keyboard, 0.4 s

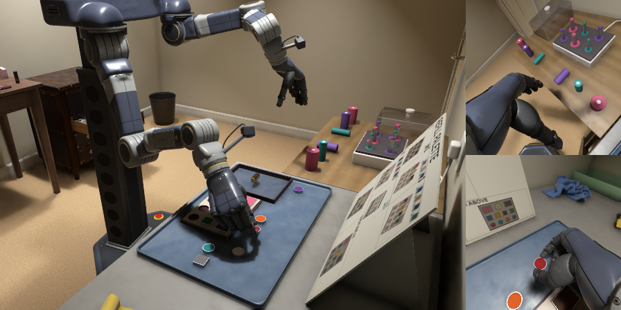R 47 487 634, 49 87 1, 5 -2 -100, 11, tips 15 29 124, 15 66 125, 7 43 70, -10 41 62, -22 40 56. L 186 347 1074, -1 97 -23, -75 -16 -64, 96, tips 15 12 123, 21 -106 124, 4 -106 125, -13 -107 122, -28 -104 102. Base. Camera 529, 0 44 90, 100 -1 0

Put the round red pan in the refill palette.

R> a34 r5 w77 q7 x11
